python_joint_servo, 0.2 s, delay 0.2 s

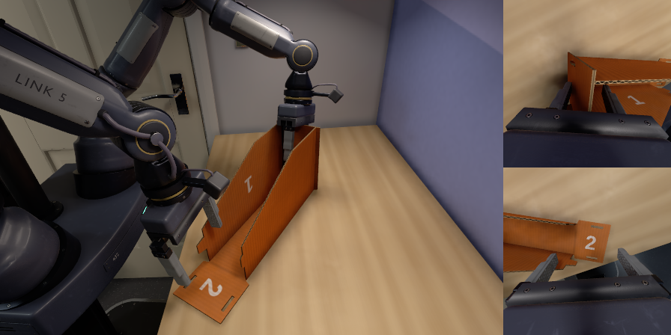R joints -16 20 4 124 -35 39 61, 378 -122 109, 15 4 -99, -24 -97 -8, 110. L joints -1 42 -3 77 -2 66 -27, 540 180 111, -9 -28 -96, -44 -85 29, 55. Torso joints 534. Base. Camera 528 -456 477, -13 84 -53, 99 10 -8
right.servo_j([-0.273, 0.352, 0.073, 2.164, -0.611, 0.674, 1.057])
right.gripper.move(0.110)
left.servo_j([-0.020, 0.733, -0.058, 1.350, -0.034, 1.143, -0.466])
left.gripper.move(0.055)
torso.move(0.534)
base.move(0.000, 0.000, 0.000)

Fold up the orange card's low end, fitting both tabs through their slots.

right.servo_j([-0.344, 0.569, -0.078, 2.172, -0.713, 0.502, 1.387])
left.servo_j([-0.015, 0.737, -0.055, 1.356, -0.030, 1.133, -0.472])
